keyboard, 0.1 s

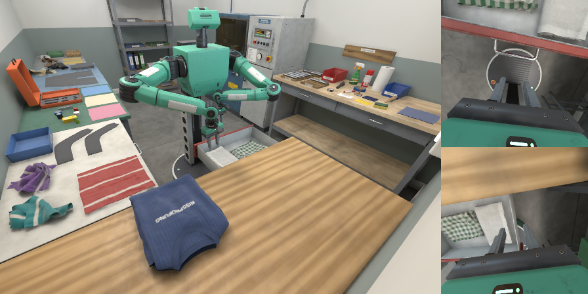R -21 617 899, 7 100 5, -81 8 -58, 39. L 6 715 1331, 4 100 -4, -82 1 -58, 39. Base. Camera 1555, 2 58 82, 100 -3 0

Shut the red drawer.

L> a3 f12 w5
